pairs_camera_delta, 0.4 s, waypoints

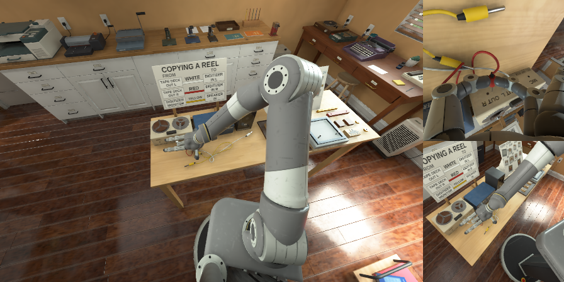R -154 35 901, -50 27 83, -87 -8 -50, 6, tips 0 -18 157, 30 126 156, 0 11 161, -30 117 164. Camera 812, 0 -57 -82

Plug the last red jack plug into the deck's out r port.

position x=+3 y=-2 z=+13 rotation rx=-0.7 ry=+0.7 rz=+2.5 grip=-6 thumb thumb_x=+0 thumb_y=+17 thumb_z=-10 index index_x=+0 index_y=+2 index_z=-2 middle middle_x=+0 middle_y=-27 middle_z=-20 ring ring_x=+0 ring_y=+5 ring_z=-5
